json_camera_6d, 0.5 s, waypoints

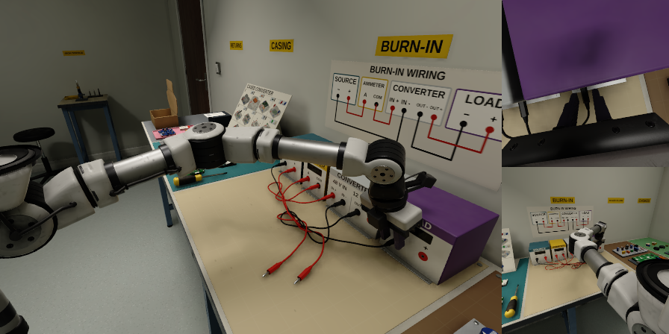R 320 162 593, 35 77 53, 42 38 -82, 26. Base. Camera 466, -2 -90 -43
{"arm": {"position": [0.320, 0.162, 0.593], "rotation": [0.835, -0.516, 0.193, 0.422, 0.376, -0.825], "gripper": 0.026}, "base": [0.000, 0.000, 0.000]}

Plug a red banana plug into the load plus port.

{"arm": {"position": [0.284, 0.143, 0.568], "rotation": [0.918, -0.303, -0.257, -0.111, 0.427, -0.897], "gripper": 0.026}, "base": [0.000, 0.000, 0.000]}
